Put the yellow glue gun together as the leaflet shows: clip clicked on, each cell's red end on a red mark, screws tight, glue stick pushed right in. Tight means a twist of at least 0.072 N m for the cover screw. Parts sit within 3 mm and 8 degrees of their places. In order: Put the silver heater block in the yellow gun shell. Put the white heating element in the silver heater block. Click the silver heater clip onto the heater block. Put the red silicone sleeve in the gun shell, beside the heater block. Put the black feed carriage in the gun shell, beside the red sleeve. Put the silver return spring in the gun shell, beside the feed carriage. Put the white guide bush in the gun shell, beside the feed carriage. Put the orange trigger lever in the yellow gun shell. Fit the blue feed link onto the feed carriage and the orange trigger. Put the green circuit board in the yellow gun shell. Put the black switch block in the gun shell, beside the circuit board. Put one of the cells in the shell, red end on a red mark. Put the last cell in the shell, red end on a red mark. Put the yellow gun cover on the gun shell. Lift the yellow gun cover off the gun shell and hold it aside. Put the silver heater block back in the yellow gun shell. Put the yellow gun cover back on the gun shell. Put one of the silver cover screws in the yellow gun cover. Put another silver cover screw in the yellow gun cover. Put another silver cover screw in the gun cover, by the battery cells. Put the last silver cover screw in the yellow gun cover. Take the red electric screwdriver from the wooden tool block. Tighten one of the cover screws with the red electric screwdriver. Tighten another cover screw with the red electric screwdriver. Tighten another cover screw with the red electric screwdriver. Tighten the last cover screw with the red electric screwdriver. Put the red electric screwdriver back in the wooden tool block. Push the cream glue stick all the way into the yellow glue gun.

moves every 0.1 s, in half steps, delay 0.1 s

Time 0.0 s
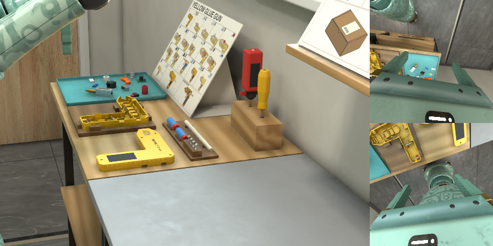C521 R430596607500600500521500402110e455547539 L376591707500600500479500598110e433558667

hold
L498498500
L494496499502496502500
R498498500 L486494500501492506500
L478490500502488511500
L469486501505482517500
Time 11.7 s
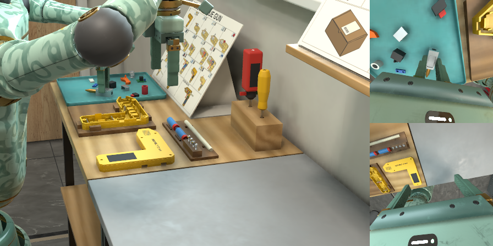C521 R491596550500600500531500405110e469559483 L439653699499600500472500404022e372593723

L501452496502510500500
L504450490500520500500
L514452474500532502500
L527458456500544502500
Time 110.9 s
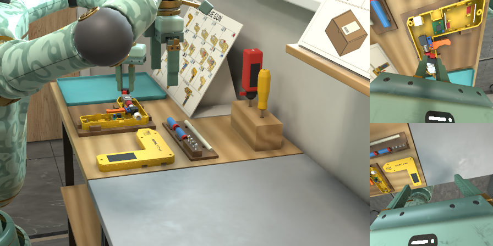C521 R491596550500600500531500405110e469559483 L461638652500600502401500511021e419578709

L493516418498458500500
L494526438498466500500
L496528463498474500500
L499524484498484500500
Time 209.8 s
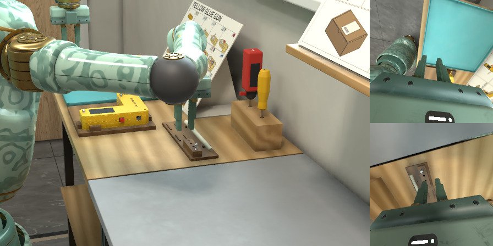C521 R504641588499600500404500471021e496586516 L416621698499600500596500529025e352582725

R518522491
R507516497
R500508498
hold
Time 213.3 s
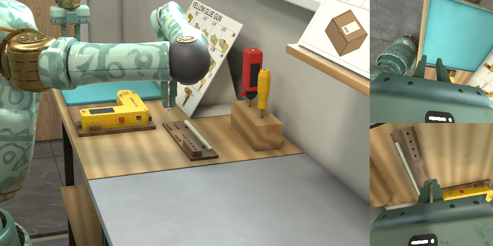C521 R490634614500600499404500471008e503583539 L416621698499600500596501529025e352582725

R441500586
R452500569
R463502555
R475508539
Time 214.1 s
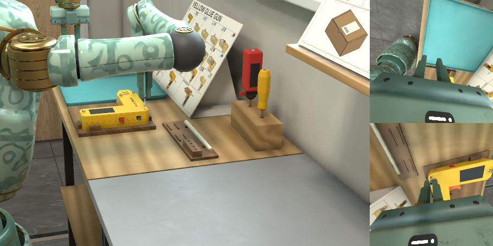C521 R475637636500600500404500471008e501585568 L416621698499600500596501529025e352582725

hold
hold
R500500498
hold
hold
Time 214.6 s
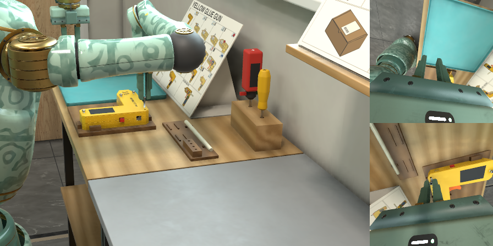C521 R475637636500600500404500471008e501585568 L416621698499600500596501529025e352582725

hold
R500500500
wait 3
R498500500
R498502500
R498504502
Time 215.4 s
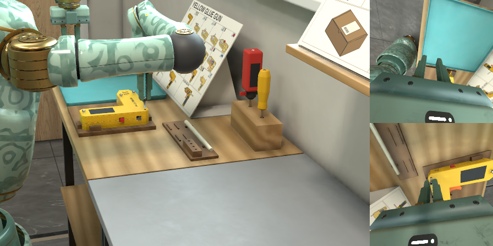C521 R475638636500600500404500471008e501586568 L416621698499600500596501529025e352582725

R500504500
R500504500
R500506500
R498508500
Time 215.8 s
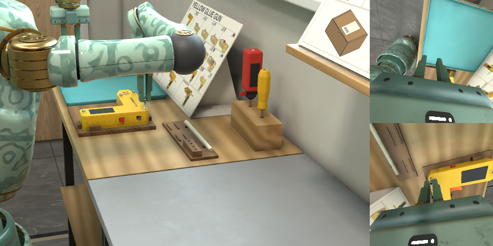C521 R475639636500600500404500471008e501586568 L416621698499600500596501529025e352582725

R498510498
R500510498
R500510500
R500510500
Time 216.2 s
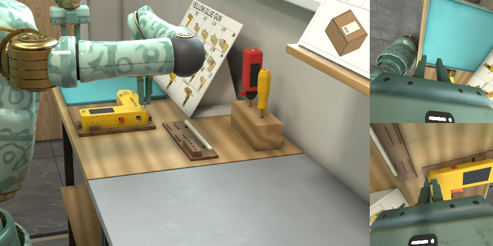C521 R475641636500600500404500471008e501588568 L416621698499600500596501529025e352582725

R498510498
R498510498
R500510500
R500506500
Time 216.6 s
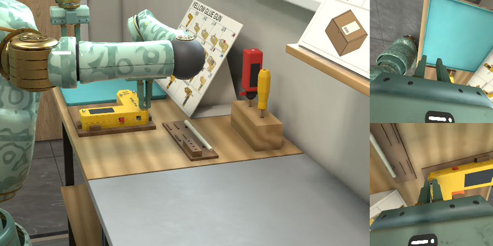C521 R475644636500600500404500471009e501589568 L416621698499600500596501529025e352582725

R500498500
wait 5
R498498500500500500506
hold
hold
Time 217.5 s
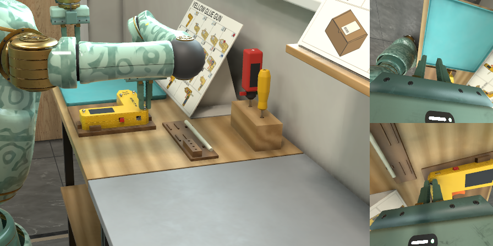C521 R475644636500600500404500471013e501589568 L416621698499600500596501529025e352582725

R500500498
hold
hold
R498496500
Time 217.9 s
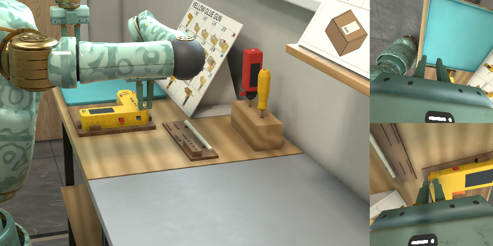C521 R475644636500600500404500471014e501589568 L416621698499600500596501529025e352582725

R500484500498496500500
R504470499498492500500
R517460493494480497500
R534454487493468495540
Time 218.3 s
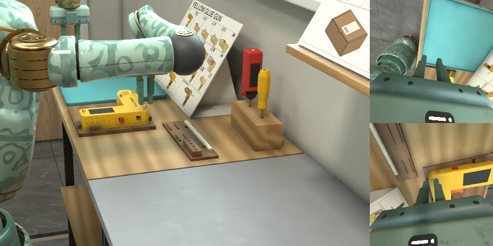C521 R476641636500600499405500468014e501587568 L416621698499600500596501529025e352582725

R551446484489456494540
R566440478487446494529
R573436477487442490500
R575434476488440488500
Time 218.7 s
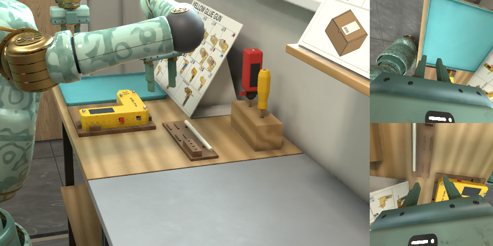C521 R489628632507599491425500434058e500574566 L416621698499600500596501529025e352582725

R575432476488438486500
R575432476490438484500
R580434479493438483500
R582440483495438483500
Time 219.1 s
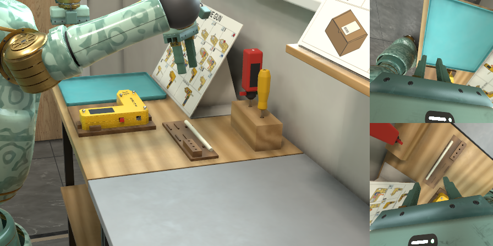C521 R507613627522597491463500407058e498560560 L416621698499600500596501529025e352582725

R587452490497440483500
R587468500499444484500
R578484507501452484500
R563494512500460486500
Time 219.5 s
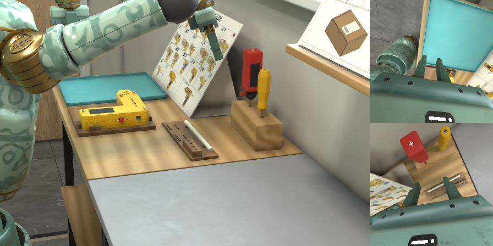C521 R526604626535594502507500400058e496555553 L416621698499600500596501529025e352582725

R545500511502472490500
R529502509501482494500
R519500505
R510500504
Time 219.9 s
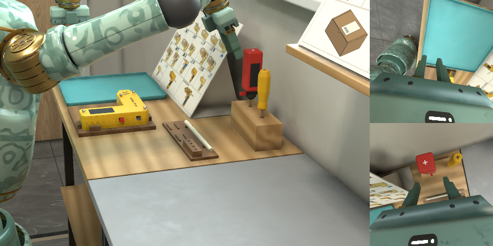C521 R535604628539591509526499403058e497557552 L416621698499600500596501529025e352582725

R506500503
hold
R500500500
hold
hold
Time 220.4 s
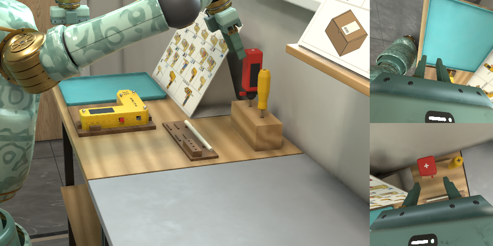C521 R537604629540591509526499403058e497558553 L416621698499600500596501529025e352582725

R500498500502498500500
R502498500
hold
hold
hold
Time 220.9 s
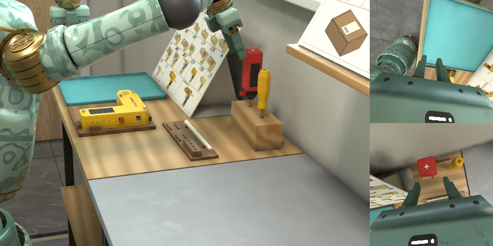C521 R537604629539591511527500404058e498558552 L416621698499600500596501529025e352582725

R510510502
R523522506
R533530509500502500500
R539534510
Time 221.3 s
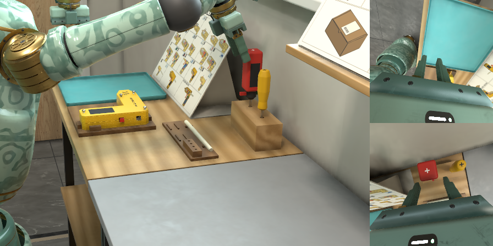C521 R539607630539591511527500404058e498560554 L416621698499600500596500529025e352582725

R535532510502502498500
R529528509
R521518506
R513512504
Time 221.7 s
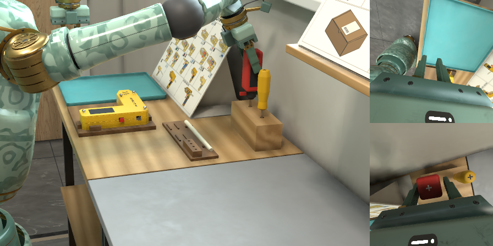C521 R548615632540591510525500403058e499565558 L416621698499600500596501529025e352582725

R508506501
R504502501500502500500
R502500500
R500500500
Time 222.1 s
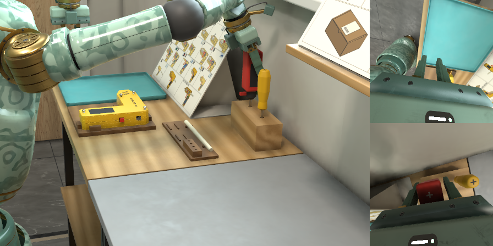C521 R550616633540591510524500403058e500566560 L416621698499600500596501529025e352582725

hold
R498500498500500500460
R498498498500500500460
R498498500500500500460
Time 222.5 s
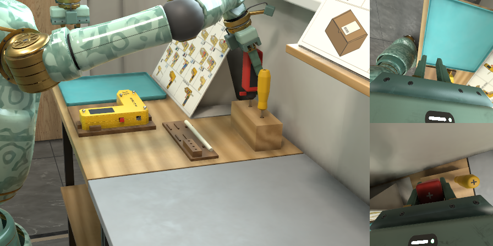C521 R550616633540591510524500403042e500566560 L416621698499600500596501529025e352582725

R498498500500500500490
R498498500500500500490
R500498500500500500490
hold
hold
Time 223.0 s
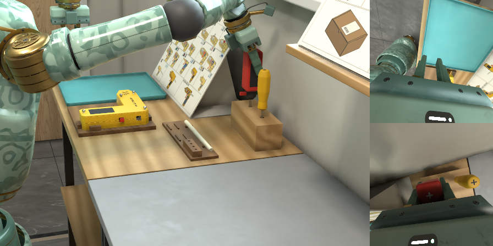C521 R550616633539591510524500403042e500566560 L416621698499600500596501529025e352582725

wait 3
R496490497500500498500
R494480497503500496500
R492464497503500494500
R488452496501500492500
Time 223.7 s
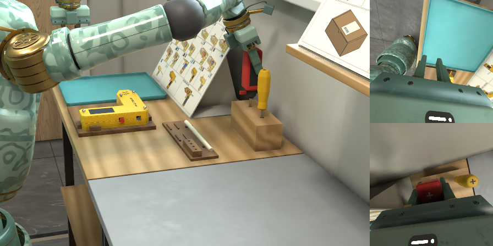C521 R550616633540591510524500403042e500565559 L416621698499600500596501529025e352582725

R483442495502500490500
R479436494504500488500
R481440495504500487500
R483454495503500492500
